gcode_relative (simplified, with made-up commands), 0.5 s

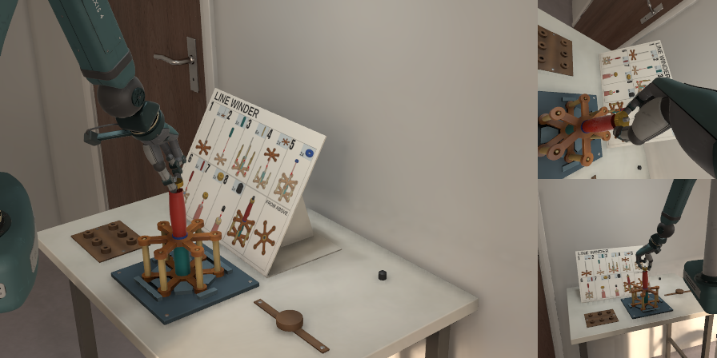R 409 319 976, 23 -11 -97, 49 87 1, 13, tips 14 27 124, 16 66 125, 7 43 71. Camera 184 -971 1538, 28 87 -40, 95 -31 -3

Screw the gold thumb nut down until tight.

G91 G1 X1.3 Y-3.3 Z-0.6 A21.9 B29.4 C-40.5 S0.0
M100 (middle) 0.1 0.4 -5.0
